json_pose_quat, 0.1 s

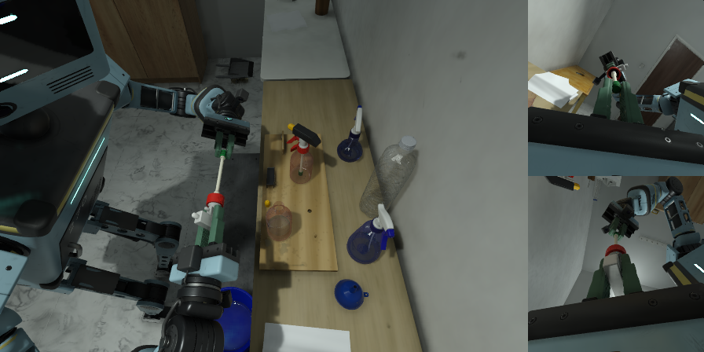R 447 -93 267, 1 100 0, -86 1 -50, 16. L 447 63 264, 9 -97 23, -94 0 35, 13. Base. Camera 572 -330 720, -6 58 -81, 100 3 -5
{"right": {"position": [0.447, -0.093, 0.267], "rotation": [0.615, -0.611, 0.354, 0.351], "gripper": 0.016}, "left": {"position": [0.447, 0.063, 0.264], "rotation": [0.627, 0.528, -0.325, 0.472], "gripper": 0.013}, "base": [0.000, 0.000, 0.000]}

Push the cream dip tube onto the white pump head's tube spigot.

{"right": {"position": [0.446, -0.086, 0.267], "rotation": [0.615, -0.610, 0.354, 0.353], "gripper": 0.000}, "left": {"position": [0.446, 0.063, 0.265], "rotation": [0.627, 0.528, -0.327, 0.470], "gripper": 0.000}}
